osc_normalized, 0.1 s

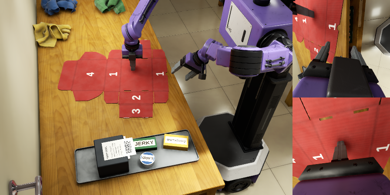R 570 -122 15, 0 0 -100, -98 21 0, 0. L 375 19 56, 48 -32 -82, -82 18 -55, 70. Base. Camera 772 1020 1028, -16 -67 -73, -97 23 0

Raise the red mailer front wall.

[-0.080, -0.001, -0.014, 0.000, 0.000, 0.000, 1.00, 0.000, 0.000, 0.000, 0.000, 0.000, 0.000, -0.49, 0.000, 0.000, 0.000]
